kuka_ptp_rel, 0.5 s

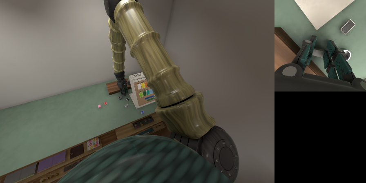R joints 124 2 -4 102 -2 -28 152, 710 -283 27, -10 -4 -99, -45 89 1, 29. Torso joints 659. Base. Head -33 48. Camera 116 -44 726, 56 -37 -74, -55 -83 0

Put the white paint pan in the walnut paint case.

PTP_REL {A1 2.69, A2 0.00, A3 -0.24, A4 0.96, A5 -0.02, A6 -1.66, A7 -1.23}
GRIP(21.5)
